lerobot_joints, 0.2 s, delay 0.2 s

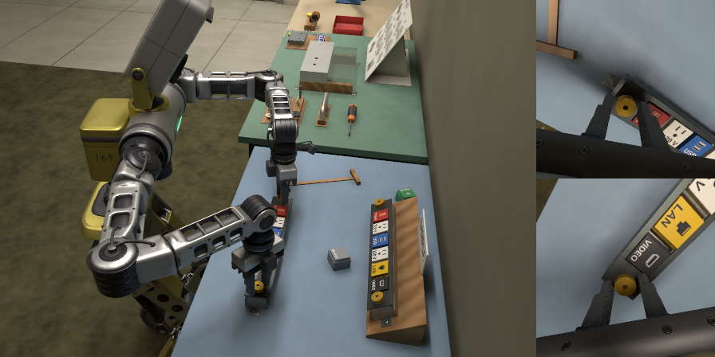R joints 62 88 -60 122 -90 92 -98, 329 -376 879, 0 0 -100, 74 67 0, 34. L joints 89 7 -87 93 -91 93 98, 389 -45 880, 0 0 -100, 22 -98 0, 34. Torso joints 325. Base. Camera 345 -1169 1747, 0 81 -58, 100 1 1
{"right_j1.pos": 62.0, "right_j2.pos": 88.1, "right_j3.pos": -59.6, "right_j4.pos": 122.1, "right_j5.pos": -89.6, "right_j6.pos": 92.4, "right_j7.pos": -98.4, "right_grip.pos": 31, "left_j1.pos": 88.9, "left_j2.pos": 7.5, "left_j3.pos": -87.0, "left_j4.pos": 93.2, "left_j5.pos": -90.9, "left_j6.pos": 92.7, "left_j7.pos": 98.5, "left_grip.pos": 31, "t1.pos": 325.4, "forward.pos": 0.0, "left.pos": 0.0, "turn_left.pos": 0.0}

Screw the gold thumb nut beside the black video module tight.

{"right_j1.pos": 60.4, "right_j2.pos": 88.1, "right_j3.pos": -58.1, "right_j4.pos": 122.1, "right_j5.pos": -89.5, "right_j6.pos": 92.4, "right_j7.pos": -148.6, "right_grip.pos": 31, "left_j1.pos": 88.8, "left_j2.pos": 7.3, "left_j3.pos": -86.8, "left_j4.pos": 92.9, "left_j5.pos": -90.9, "left_j6.pos": 93.1, "left_j7.pos": 148.8, "left_grip.pos": 31, "t1.pos": 325.4, "forward.pos": 0.0, "left.pos": 0.0, "turn_left.pos": 0.0}
